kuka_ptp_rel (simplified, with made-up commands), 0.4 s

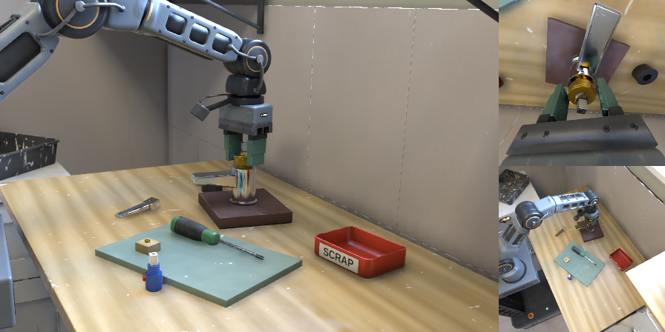R joints -9 42 69 0 69 168, 618 91 966, 0 0 -100, -37 93 0, 49. Torso joints 468. Camera 154 -977 1244, 39 89 -25, 92 -40 2

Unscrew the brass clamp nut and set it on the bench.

PTP_REL {A1 0.01, A2 0.07, A3 -0.26, A4 0.04, A5 0.29, A6 0.16}
GRIP(31.6)
